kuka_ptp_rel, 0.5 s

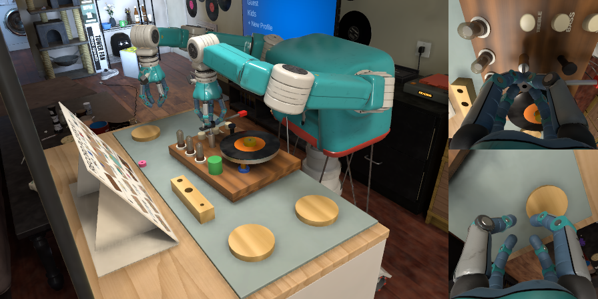R joints 103 42 -67 66 -82 103 -60, 572 -165 138, 0 0 -100, 32 -95 0, 30, tips 0 -21 123, 21 0 123, 0 22 123, -22 0 123. L joints 107 37 -69 88 -76 98 -46, 464 51 131, 0 0 -100, -53 -85 0, 11, tips 0 8 123, 7 0 123, 0 -16 121, -20 0 123. Torso joints 273. Base. Camera 789 979 584, -32 -81 -49, -92 40 -6

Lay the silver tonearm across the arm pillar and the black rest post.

R: GRIP(30.0)
L: PTP_REL {A1 -0.14, A2 -2.04, A3 -0.50, A4 -3.06, A5 0.26, A6 0.57, A7 -1.96}
L: GRIP(0.0)
L: SET_thumb({thumb_x 0.0, thumb_y 1.1, thumb_z -0.7})
